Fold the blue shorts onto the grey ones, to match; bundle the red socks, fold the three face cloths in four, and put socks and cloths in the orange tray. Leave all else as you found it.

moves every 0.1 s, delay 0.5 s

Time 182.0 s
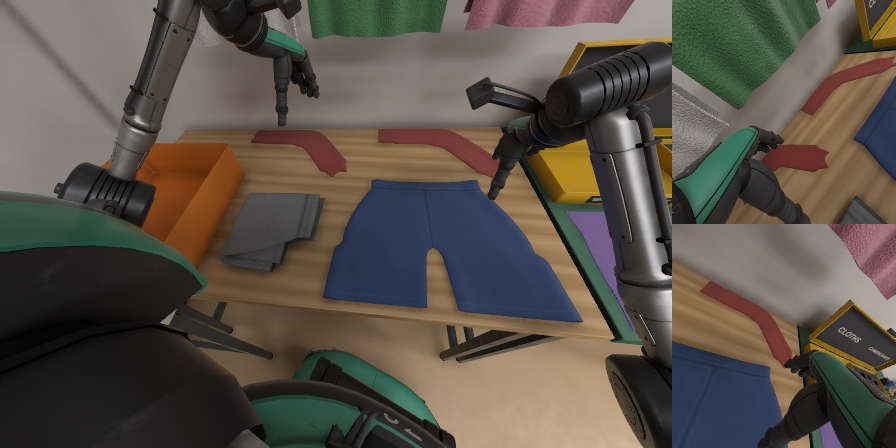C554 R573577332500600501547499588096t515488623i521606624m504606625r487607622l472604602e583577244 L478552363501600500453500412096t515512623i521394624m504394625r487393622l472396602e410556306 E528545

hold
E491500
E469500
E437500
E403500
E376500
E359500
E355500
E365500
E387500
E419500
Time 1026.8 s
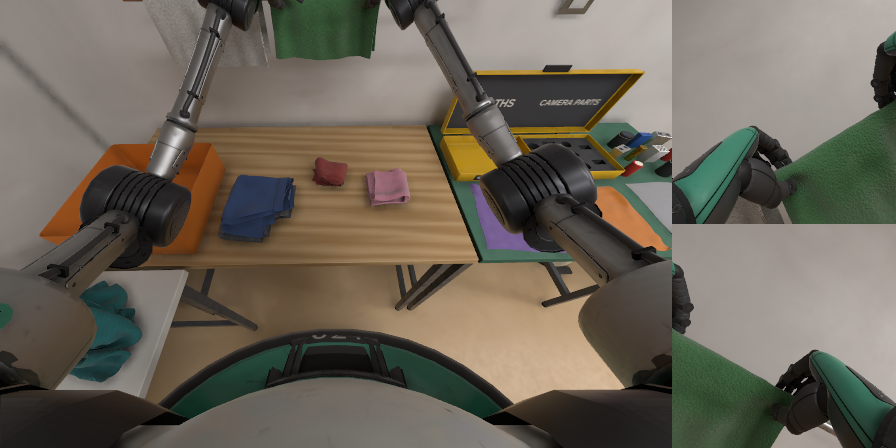C557 R520531419484561578500421562017t515528624i521559626m504560626r488560622l473552609e566556299 L472531417515561578500579439015t515471625i521441626m504440627r487444622l472446609e434562296 E500554

R501498497m500495498
R501499498 L500498497m500507497
R501500499t501512497 L500498498t501491498i500507498m500505498
Ri500494498l500499500 L500500499t501491498m500505498
R500500501m500497499 L499501501t501494498i500504499m500503499
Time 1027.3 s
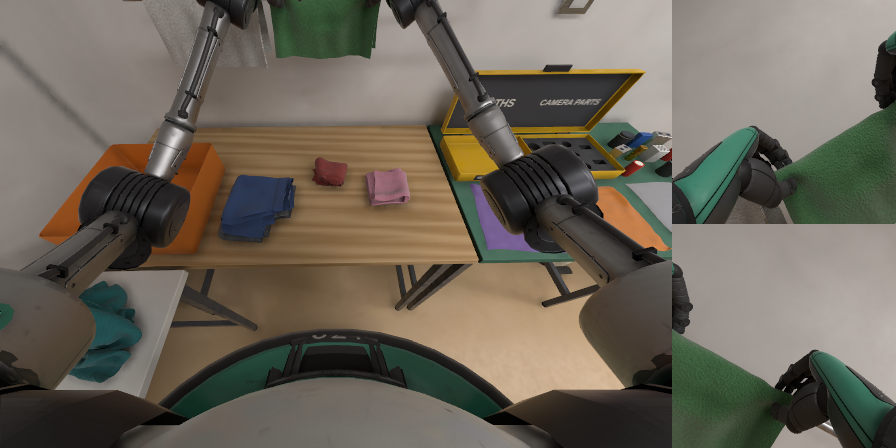C557 R520530418484561578500421562014t515529625i521558626m504559625r488559622l473552609e567556298 L472531416515561578500579439014t514470625i521441626m504440627r488444622l472447609e433562296 E500554

R500499500i500493498 L499500500t501492498i499505499
R500499499t500510497 L499499500t501491497i499506498m500504498
R500498499l500499500 L500499499m500504499l500501500
R500498499 L500498499i500506498
R500498499m500497500 L500498499
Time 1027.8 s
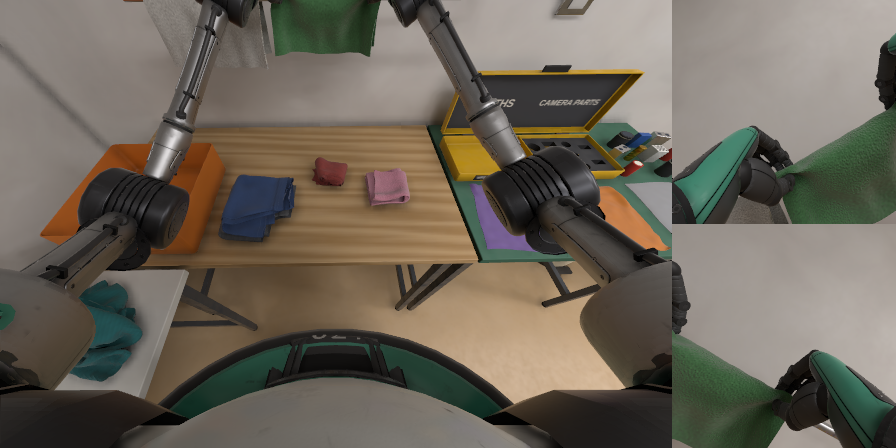C557 R520529417484561578500421562006t516534624i521553625m504557625r488557621l473552610e567557299 L472530415515561578500579439006t515465624i521444625m504443625r488446621l472447609e433562296 E500554

R501498498 L500498498r500501500
R501498498 L500498498
R500498498t500511497i499493498l500499500 L499498498
R500499499
hold
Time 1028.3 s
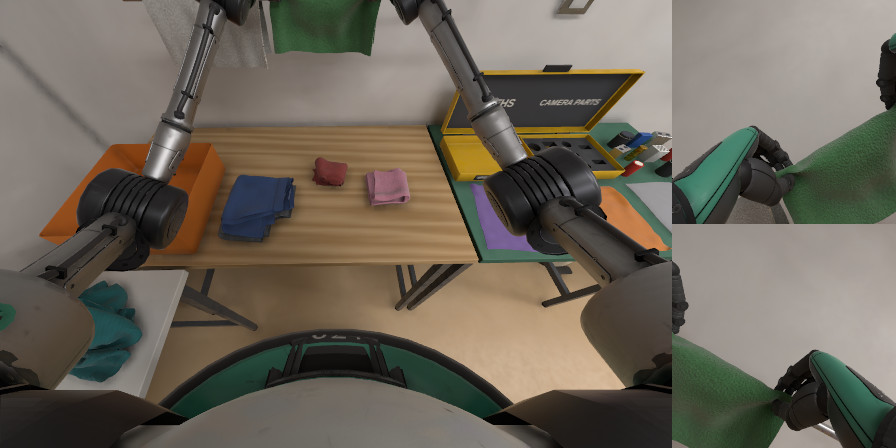C557 R520528416484561578500421562005t516534624i522552625m504556625r488557621l473551610e568557298 L471529414515561578500579438005t515464623i521445625m504444625r488446621l472448609e432562296 E500554

Rt500511497i499492498m500497499l500499499 Lr500501500
Lt501490497
Rt501512497i499492497
Ri499491497m501496499
Rt501513496l500501500 Ll500501500
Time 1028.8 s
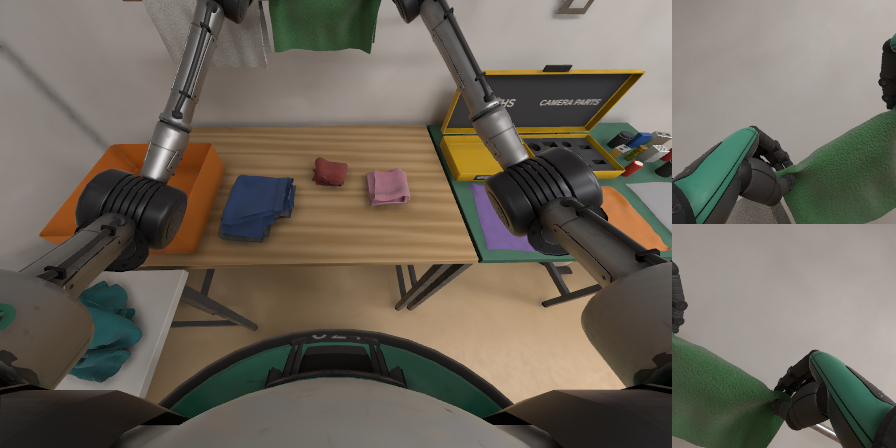C557 R521528415484561578500421562005t516534624i521552626m504555625r488557621l473550610e568557298 L471528414515561578500579439005t515465623i521445625m504445625r488447621l472448609e432562295 E500554

hold
Rt501514496
Ri499491497
Rl500501500
Rm500496499
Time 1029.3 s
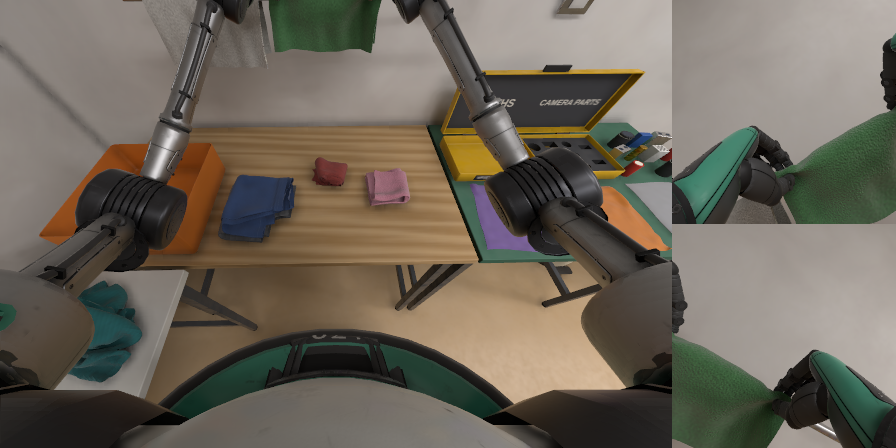C557 R521528415484561578500421562004t516534625i521552626m504554625r488557621l473549609e568557298 L471528414515561578500579439005t515464623i521445625m504445625r488448621l472448609e432562295 E500554

hold
Rm500496498
Rm500496498l500501500
Rt501515496
hold
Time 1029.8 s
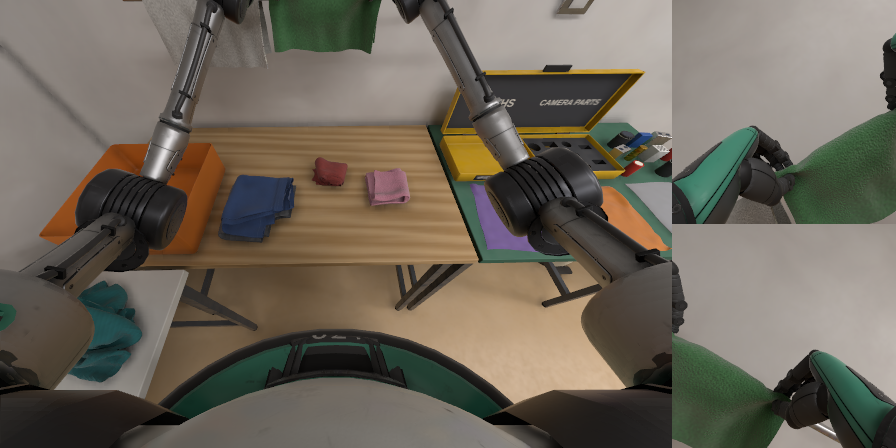C557 R521528415484561578500421562004t516533625i522551626m505553626r488557621l473551609e568557298 L471528414515561578500579439005t515464623i521445625m504445625r488448621l472449609e432562295 E500554

hold
Rl499501500
hold
R500498499t501518494i498488496m500495498r500499500 L500498498t502487496i499508497m500505498r500501499
R500494493t502526489i498484493m500492496r500498499 L500494494t503479492i499512495m500507497r500502499
R500490487t502528489i498483493 L500490489t503477491i499513495
R500488484t503529488i499483493r500498499 L500487486499500500500i499514495m500507497
R501488483 L500487485t503477491
R500489483m501493496 L500488485m501508496l500501500
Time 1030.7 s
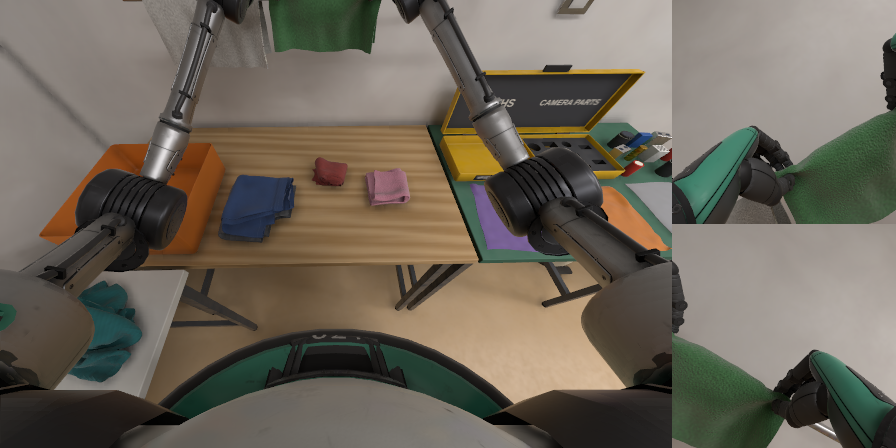C557 R521528415484561578500421562004t516534625i521551626m504553626r488557621l472553609e568557298 L471528413515561578500579439004t515464623i521445625m504445625r488448621l472449609e432562295 E500554

R500491483499499499500 L501490485t503476490i500515494
R500492484m501492496 L501491484499501500500m501509497l500502500
R501492483499500500500t502529488e509500498 L500492484t503476490i499515494
R500493482 L500493483499500500500
R501494482499500500500 L501494482499500500500i497515494r500502499
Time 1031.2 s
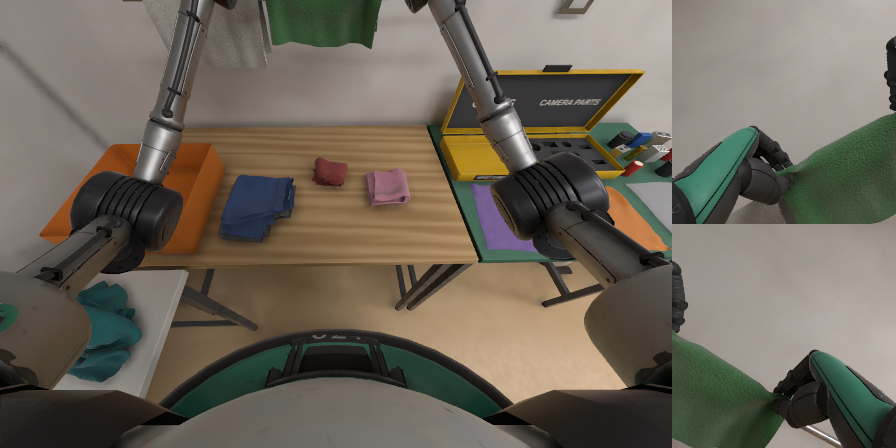C557 R521522407484561578501421562002t516534625i522551626m504552625r488554620l472553609e571558297 L471523407515561578500578438003t514463624i520445626m504445625r488449621l472449609e430563295 E500554

R501494482 L501494482499500499500t503475490
R502494481499499500500 L502494482498501499500
R502495481498499501500 L502495481i498516494m501509496
R502496481 L502496480e493502497
R503497482498499500500 L503497481498500500500t503474489
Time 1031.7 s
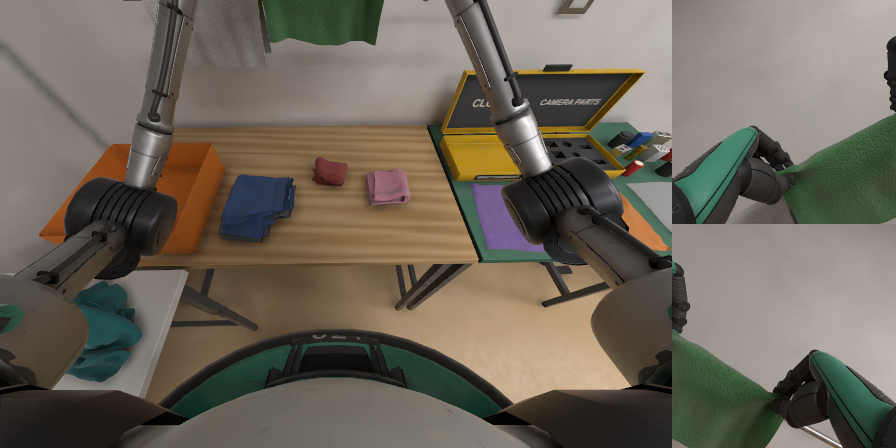C557 R521519398484562577500422563002t516534625i522551626m504552625r488554620l472553609e575559295 L471519398515562577500578437002t515463624i521446626m504446626r488449621l472451609e428565293 E500554

R503498482498499500500 L503498482
R503500483498500500500 L503500483498501499500i501516493m500509496
R503504483498500500500 L503503483497501499500
R504507483497500500500 L504507483496501500500
R505510483496499500500 L505510483496500500500
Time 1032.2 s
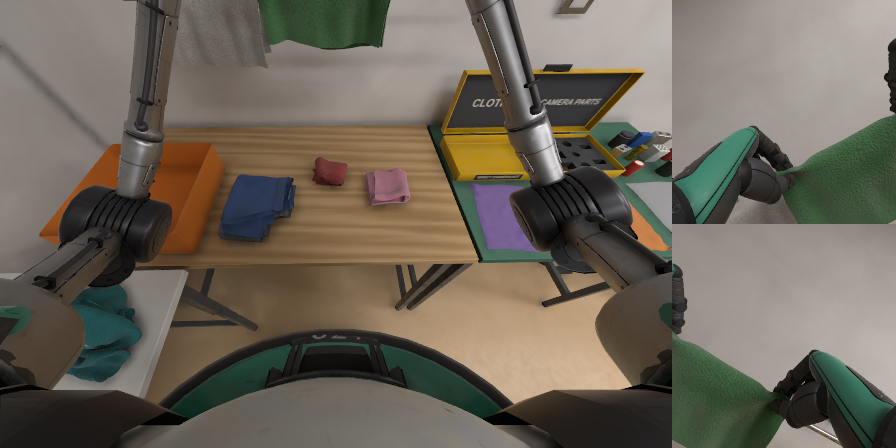C557 R522516388483564575500424565002t516534625i522551626m504552625r488554620l472553609e579561293 L472516388517564575500576435002t514464624i519446626m505447626r488450620l472451609e425566291 E500554

R505513484496499501500 L505513484496500500500
R506515484496500500500e511506490 L506515484496500500500
R505516485495500500500t502530488e511505490 L505516485496501500500
R505516485495500500500 L505517485495501500500
R505517486495499500500 L505517486495500499500
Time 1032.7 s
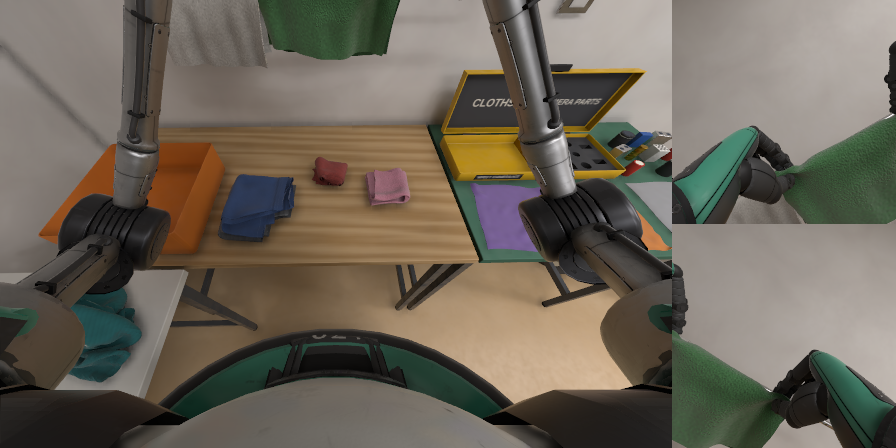C557 R524519379482567572500427568002t516534625i522551626m504551625r488554620l472553609e583564290 L474519379518567572501573431002t515464624i521447626m505447626r488450621l472451609e424569289 E500554

R505518487495499500500i497483492 L505517487495500499500
R505518488495500501500 L505518488495501500500
R504519489495500501500 L504519488495501500500
R504520489494499500500 L504520489494500500500
R504521488494499500500 L504521489493500500500
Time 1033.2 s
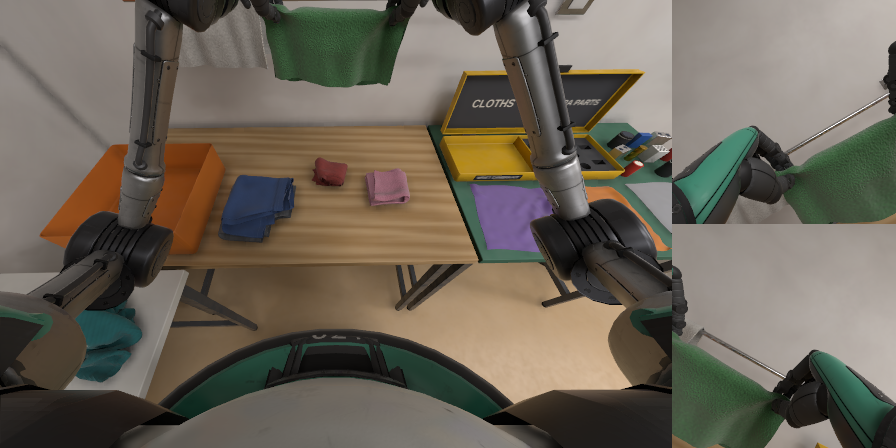C557 R527528371481572566500432574002t516534625i522551626m504551625r488554620l472553609e588568285 L477528371519572566501568426002t515464624i521447626m505447626r488450620l472451609e424574285 E500554

R505522489494500500500 L505523489493501499500
R505524489493500500500 L505525489493501499500
R504525490493500501500 L504525490494500500500
R504525491494500501500 L503524490494500500500
R503524492494499500500 L503524491494500499500
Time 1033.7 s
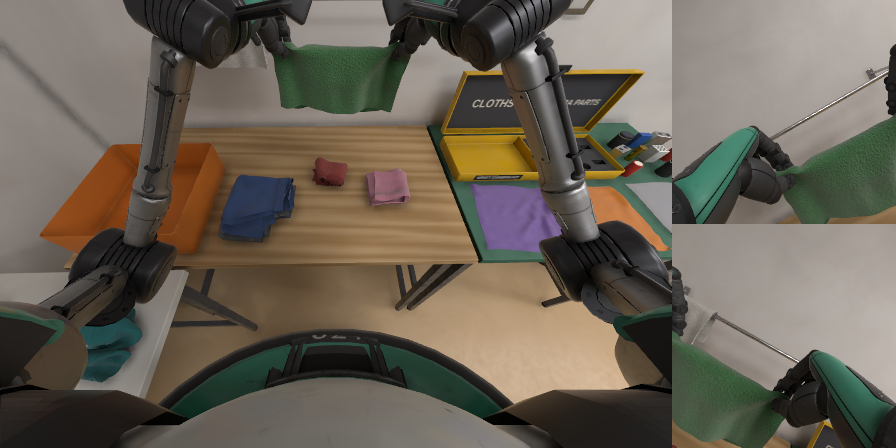C557 R529539364480578559500440580002t516535625i522552626m504552625r488554620l472553609e592572278 L479539364520579559500560420002t515464624i521447626m505447626r488450620l472451609e424579281 E500554

R503524492494499500500 L503524493494500499500
R503523494495500500500 L503523494495501500500e496506491
R503522495495500500500e507503490 L502522495495501500500e495505491
R501521496496500500500 L502521496496500500500e497505491
R501519496497500500500 L501520496496500500500
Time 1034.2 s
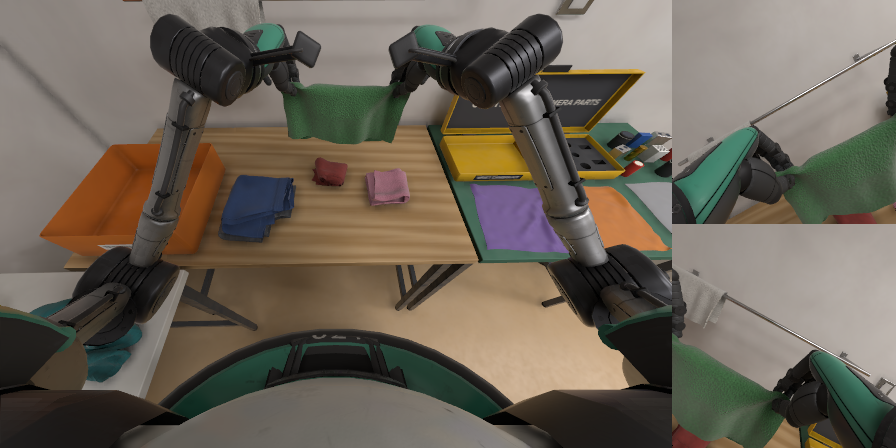C557 R531553359479584550500449586002t516535625i522551626m504551625r488554620l472553609e595577271 L481553359521584550501551414002t514464624i521447626m505447626r488450620l472451609e423584275 E500554

R502520496497500500500 L501520497497500500500
R502519497497500500500 L501519497497500499500
R501519498497500501500 L501519497497500499500
R501518498497499501500 L501519497497500500500
R501518498497500500500 L501518498498500500500
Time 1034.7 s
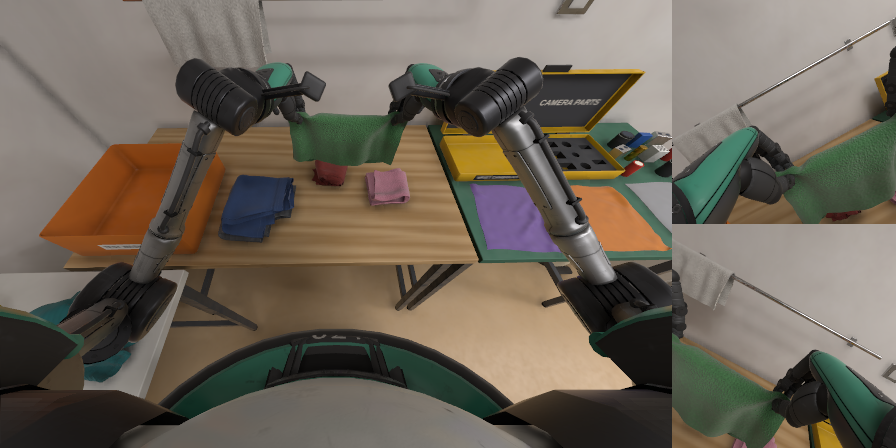C557 R532565356478588543500456590002t516534625i522551626m504551625r488554620l472553609e598579266 L483564356522588542500543410002t514464624i521447626m505447626r488450620l472451609e422587270 E500554

R501517498498500500500 L501517499498500500500
R500517499 L500517499
R500515499499500500500 L500515499499500500500
R500509499 L500509499
hold
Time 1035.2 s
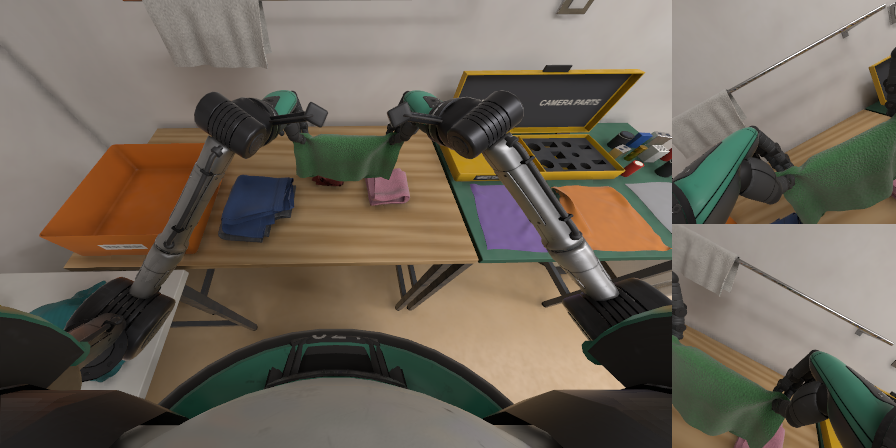C557 R533575355478590538500461592002t516534625i522551626m504551625r488554620l472553609e599581261 L483575354522590538501539408002t514464624i521447626m505447626r488450620l472451609e421590264 E500554

hold
hold
hold
hold
R500508498499500500500 L500508498499501500500
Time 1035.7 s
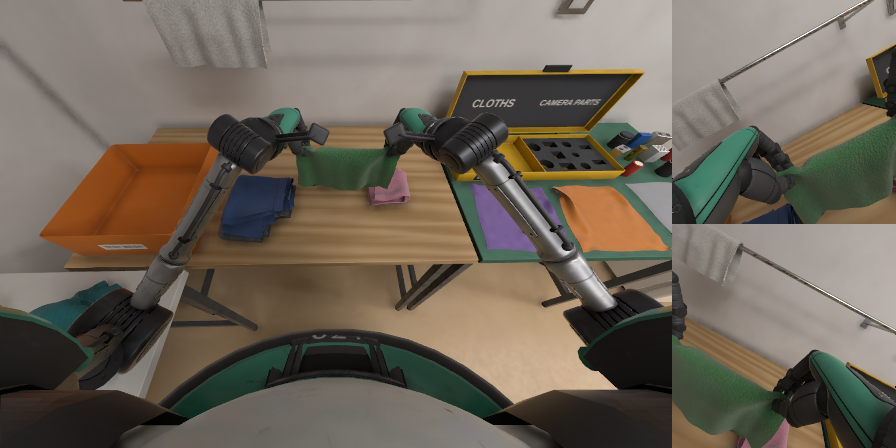C557 R533581354478590537500462593002t516534625i522551626m504551625r488554620l472553609e599582258 L483581354522590537501538407002t514464624i521447626m505447626r488450620l472451609e421591261 E500554

R500516496498500500500 L499516497498501500500
R500520496498500500500 L499520496498500500500
R501519496498500500500 L500519496498500500500
R501518497 L500519497
R501518498499500500500 L499519498499500500500
R500518498499500500500 L499518498499500500500
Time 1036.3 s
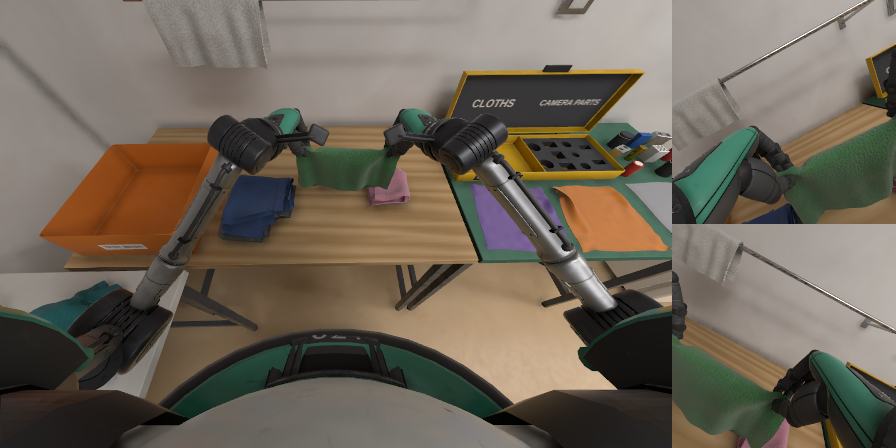C557 R533583354478591536500463593002t516534625i522551626m504551625r488554620l472553609e599583257 L483583354523591536500537407002t514464624i521447626m505447626r488450620l472451609e420592260 E500554

R500518498 L500517498
R500517500 L500517499
R500517500 L500517500
R499516500e501501497 L500516501
R500516501e501501498 L500516501e497501497
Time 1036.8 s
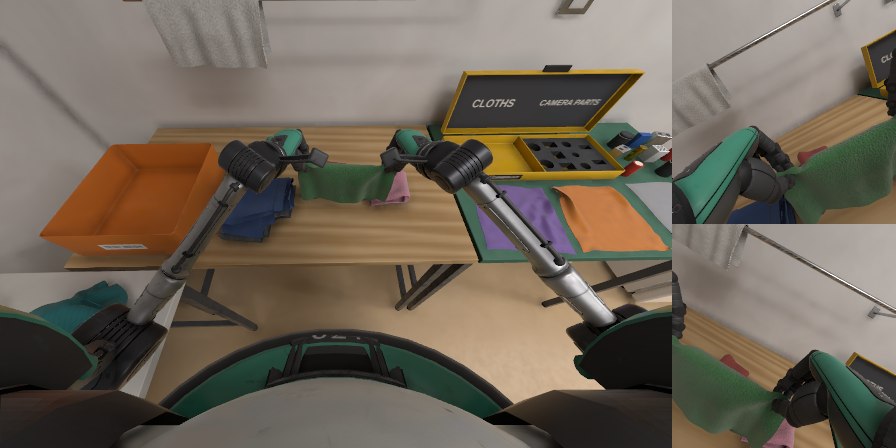C557 R533593352477591534500465594002t516534625i522551626m504551625r488554620l472553609e599585252 L483593352523591534500534406002t514464624i521447626m505447626r488450620l472451609e419593255 E500554

R500515502 L500516501
R500514501 L499515501
R500514499 L500514499
R500513497 L500513498
R500513494501500500500 L500513494501500500500
